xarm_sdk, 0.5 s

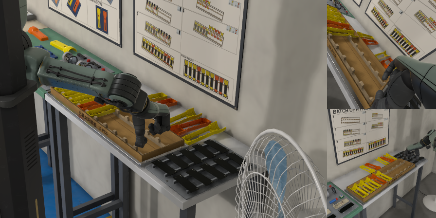R 225 -297 57, 7 -5 -100, 98 -17 8, 19, tips 22 30 129, 23 83 130, 8 53 89, -13 48 80. Base. Camera -1048 -806 870, 83 31 -46, 36 -93 2
arm.set_servo_cartesian([225.0, -296.9, 56.9, 175.3, 2.3, 80.0])
arm.set_gripper_position(140)
arm.move_thumb(22.3, 29.8, 128.7)
arm.move_index(22.9, 83.0, 130.0)
arm.move_middle(8.2, 52.7, 89.3)
arm.move_ring(-13.4, 48.3, 79.5)
base.move(0.0, 0.0, 0.0)

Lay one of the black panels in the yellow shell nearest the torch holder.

arm.set_servo_cartesian([166.1, -373.7, 38.3, 175.0, 2.0, 61.4])
arm.set_gripper_position(134)
arm.move_thumb(22.3, 28.9, 129.1)
arm.move_index(22.8, 80.2, 130.8)
arm.move_middle(7.4, 52.1, 88.9)
arm.move_ring(-13.4, 48.2, 79.6)
base.move(-0.1, 0.0, 0.0)
